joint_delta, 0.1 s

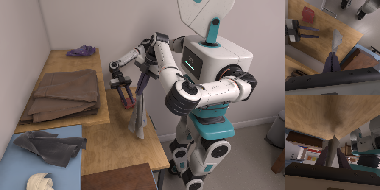R joints 70 51 -88 82 -40 70 81, 431 -125 933, -27 81 -53, -94 -33 -3, 38. L joints 99 24 -74 116 -91 100 -49, 405 37 1107, 29 -8 -95, -59 77 -25, 2. Torso joints 402. Base. Camera 546 756 1575, -18 -81 -55, -98 20 3

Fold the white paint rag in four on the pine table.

R435462521411571553415500 L517496472511496485461503 B500500500
